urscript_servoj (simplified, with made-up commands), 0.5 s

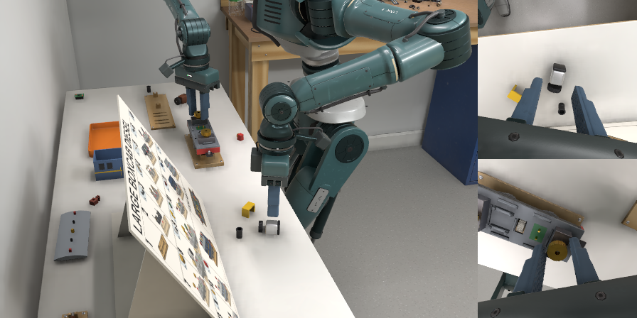R joints 96 -3 -107 97 94 -71 62, 329 93 935, -1 1 -100, 60 -80 -1, 31. L joints 77 109 -97 117 -95 71 -10, 251 508 919, 0 0 -100, 32 95 0, 39. Torso joints 436. Base. Camera 506 1295 1485, -20 -85 -49, -97 23 0
right: servoj([1.6687, -0.0542, -1.8727, 1.7013, 1.6457, -1.2469, 1.0851])
right: rq_move(183)
left: servoj([1.3366, 1.9070, -1.6866, 2.0372, -1.6530, 1.2333, -0.1822])
left: rq_move(166)
set_torso([0.436])
set_base([0.000, 0.000, 0.0000])

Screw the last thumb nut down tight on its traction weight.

right: servoj([1.6428, -0.0529, -1.8525, 1.6895, 1.6326, -1.2803, -0.0947])
left: servoj([1.3360, 1.9060, -1.6890, 2.0363, -1.6543, 1.2303, -0.1817])
set_torso([0.437])
set_base([0.000, 0.000, 0.0001])
